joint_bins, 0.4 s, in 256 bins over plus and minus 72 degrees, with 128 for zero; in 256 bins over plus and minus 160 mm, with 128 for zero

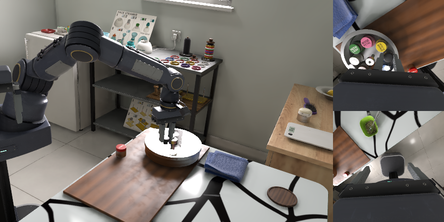R joints -27 39 21 74 -27 86 52, 444 44 328, 0 0 -100, 0 -100 0, 110. L joints 7 54 -79 82 50 66 94, 367 583 119, 0 -1 -100, -5 -100 1, 26. Torso joints 494. Base. Camera 1133 45 655, -75 52 -42, 53 84 9

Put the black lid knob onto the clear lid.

128 128 128 128 128 128 128 255 137 135 118 121 139 137 188 38 127 128 128 128
